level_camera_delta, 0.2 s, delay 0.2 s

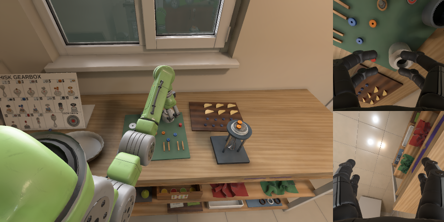R 581 519 107, 0 100 0, -38 0 93, 126, tips 18 -74 147, 18 74 147, -18 74 147, -18 -74 147. L 9 615 570, 8 99 6, -55 -1 83, 40, tips 18 28 131, 18 -28 130, -18 -28 131, -18 28 131. Base. Head 28 46. Camera 705, 0 72 70, 100 0 0

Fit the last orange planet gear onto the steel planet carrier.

R500500500 L494531435504559485499t500500500i500500500m500501500r500500500 B500500500
